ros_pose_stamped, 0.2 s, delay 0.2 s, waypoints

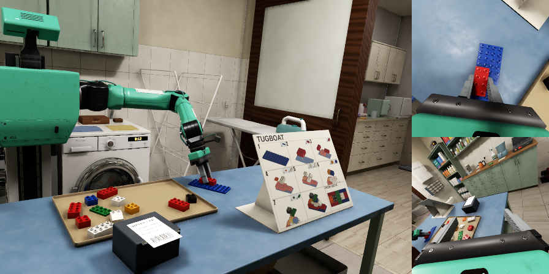R 569 -209 228, 83 48 -27, 39 -86 -33, 110. L 546 546 26, 37 19 -91, 47 -88 1, 31. Base. Camera 1438 -189 431, -77 61 -20, 61 79 8
right_pose: {position: {x: 0.5689, y: -0.2088, z: 0.2278}, orientation: {x: -0.793, y: -0.070, z: -0.549, w: 0.256}}
right_gripper: {position: 0.1100}
left_pose: {position: {x: 0.5456, y: 0.5456, z: 0.0265}, orientation: {x: -0.948, y: -0.237, z: -0.209, w: 0.048}}
left_gripper: {position: 0.0306}
base: {forward: 0.0000, left: 0.0000, turn_left: 0.000}

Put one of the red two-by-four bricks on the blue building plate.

right_pose: {position: {x: 0.5697, y: -0.2088, z: 0.2272}, orientation: {x: -0.793, y: -0.070, z: -0.549, w: 0.256}}
left_pose: {position: {x: 0.5459, y: 0.5449, z: 0.0252}, orientation: {x: -0.948, y: -0.237, z: -0.207, w: 0.047}}
left_gripper: {position: 0.0000}
base: {forward: 0.0007, left: -0.0003, turn_left: -0.001}
